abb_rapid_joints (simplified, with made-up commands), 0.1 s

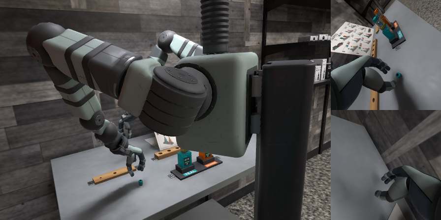R joints 124 14 18 103 26 16 2, 566 -220 95, 0 0 -100, 97 -22 0, 30, tips 13 18 105, 20 60 105, 5 61 105, -9 34 56. L joints 119 7 27 118 -10 -2 -87, 349 -5 64, -1 1 -100, 9 100 1, 30, tips 13 -18 104, 20 -61 105, 5 -61 105, -8 -34 55. Torso joints 807. Base. Camera -97 533 451, 48 -84 -24, -87 -48 -7
T_ROB_R: MoveAbsJ [124.1,14.4,18.3,102.9,26.2,15.7,2.1], v10, fine, tool0;
T_ROB_R: g_MoveTo 29.5;
T_ROB_R: Set_thumb [12.7,18.4,104.7];
T_ROB_R: Set_index [19.8,60.2,105.1];
T_ROB_R: Set_middle [5.2,60.8,105.2];
T_ROB_R: Set_ring [-8.8,34.1,55.8];
T_ROB_L: MoveAbsJ [118.5,6.8,26.6,118.4,-10.3,-2.3,-86.8], v10, fine, tool0;
T_ROB_L: g_MoveTo 30.3;
T_ROB_L: Set_thumb [12.7,-17.9,104.1];
T_ROB_L: Set_index [19.6,-60.8,105.0];
T_ROB_L: Set_middle [5.4,-60.8,105.0];
T_ROB_L: Set_ring [-8.1,-34.0,55.0];
Set_torso [806.5];
Set_base [0.0,0.0,0.0];

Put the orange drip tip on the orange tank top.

T_ROB_R: MoveAbsJ [117.3,17.1,14.9,89.8,20.1,11.2,-4.7], v600, fine, tool0;
T_ROB_R: Set_thumb [12.4,18.1,104.7];
T_ROB_R: Set_middle [4.9,60.6,105.5];
T_ROB_R: Set_ring [-8.8,34.1,55.9];
T_ROB_L: MoveAbsJ [116.3,5.6,27.6,119.1,-9.6,3.4,-83.4], v150, fine, tool0;
T_ROB_L: g_MoveTo 30.1;
T_ROB_L: Set_thumb [12.8,-17.7,104.2];
T_ROB_L: Set_index [19.6,-60.9,105.0];
T_ROB_L: Set_middle [5.4,-60.6,105.4];
T_ROB_L: Set_ring [-8.1,-34.0,55.1];
Set_base [-0.2,0.0,0.0];
